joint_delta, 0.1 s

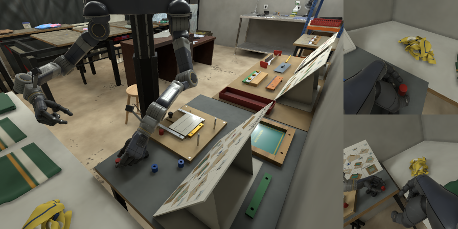R joints 81 53 -76 78 108 -62 -3, 512 -302 141, 0 82 -57, 100 0 0, 25, tips 15 19 124, 15 74 125, 7 44 74, -10 40 66, -22 39 60. L joints 1 45 -44 48 50 -30 33, 650 -91 22, 0 -70 -71, -100 0 0, 20, tips 15 -22 124, 15 -71 125, 6 -44 74, -10 -40 66, -22 -39 60. Torso joints 620. Base. Camera 1129 81 561, -82 6 -58, 8 100 -1

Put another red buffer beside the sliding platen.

R500500500500500500500499t500500500i500500500m500500500r500500500l500500500 L497500501491506507493495t500496500i500504500m500500500r500500500l501500500 B500500500
